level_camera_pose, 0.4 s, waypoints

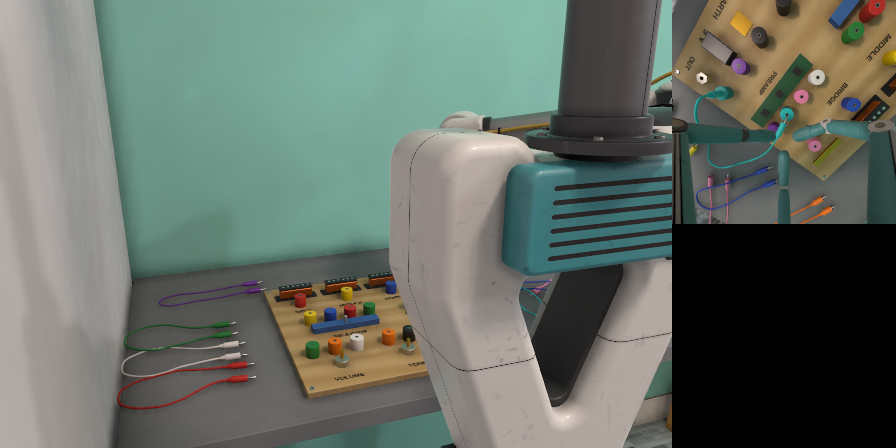R 236 448 1018, 0 100 0, -43 0 90, 25, tips 0 -19 167, 17 10 168, -16 9 168. Base. Camera 516, 0 31 95, 100 1 0
R559612505500600500457500590025t500500500i500500500m500500500 B500500500

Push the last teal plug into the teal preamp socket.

R560625505500600500451500587025
